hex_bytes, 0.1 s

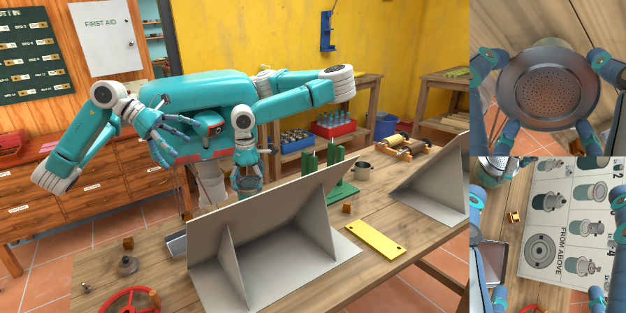R -170 260 641, 73 68 -11, -2 -14 -99, 126, tips 0 -73 123, 72 0 123, 0 72 123, -72 0 123. L -3 450 743, 0 100 0, 60 0 -80, 89, tips 0 52 124, 51 0 124, 0 -50 123, -50 0 123. Base. Camera 1358, -5 43 90, 99 11 0

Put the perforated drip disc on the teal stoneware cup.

8008008008008008000008008008008008008008008008008008008007EC8018178008008006A180080080080080080080080080080C8007FF800800800
